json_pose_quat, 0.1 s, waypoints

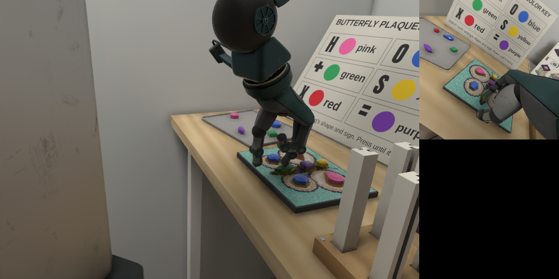R 310 -152 42, 4 18 -98, 65 -76 -11, 23, tips 15 19 124, 16 72 125, 7 44 74. Base. Camera -175 -226 262, 87 33 -37, 37 -93 3
{"arm": {"position": [0.310, -0.152, 0.042], "rotation": [0.079, -0.935, -0.341, -0.052], "gripper": 0.023, "thumb": [0.015, 0.019, 0.124], "index": [0.016, 0.072, 0.125], "middle": [0.007, 0.044, 0.074]}, "base": [0.000, 0.000, 0.000]}

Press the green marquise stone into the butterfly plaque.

{"arm": {"position": [0.309, -0.149, 0.048], "rotation": [0.084, -0.934, -0.343, -0.048], "gripper": 0.029, "thumb": [0.015, 0.020, 0.124], "index": [0.014, 0.082, 0.127]}}
